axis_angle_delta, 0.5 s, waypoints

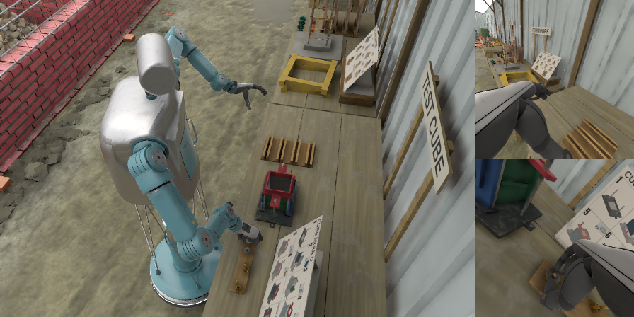R 357 -205 16, 0 0 -100, 97 -25 0, 14, tips 17 25 107, 18 65 108, 6 43 74. L 418 435 275, 63 -44 -64, -58 -82 0, 96, tips 15 26 115, 21 -119 116, 4 -120 117. Base. Camera 329 -1013 1421, -1 68 -73, 100 -1 -2

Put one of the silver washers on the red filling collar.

right position: 0.1 0.1 2.6; gripper: 1.0; thumb: -0.1 0.3 -0.2; index: 0.0 -0.3 -0.2; middle: 0.0 0.0 -0.6
left position: 0.0 -0.1 0.0; rotation: 0.33 0.90 0.30 0.5; thumb: 0.1 0.1 0.0; index: 0.0 0.0 0.0; middle: 0.0 0.0 0.0
base: 0.0 0.0 0.0
